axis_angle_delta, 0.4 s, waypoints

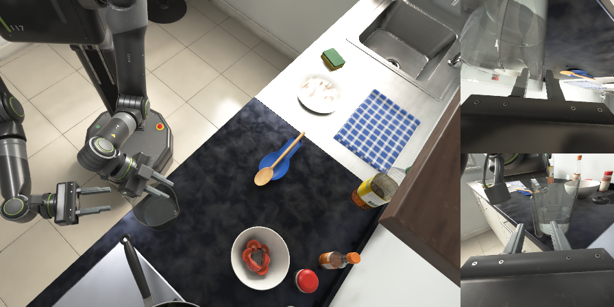R 580 159 993, -13 99 -12, 99 13 0, 43. L 567 329 1023, 25 73 -64, -96 27 -7, 28. Camera 796 419 1779, -41 12 -91, 6 99 10

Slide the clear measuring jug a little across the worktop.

right position: -0.7 3.8 0.0; rotation: -0.82 -0.13 0.56 6.5; gripper: 4.0
left position: -1.1 -2.1 3.9; rotation: 0.15 -0.89 0.43 1.1; gripper: 3.6
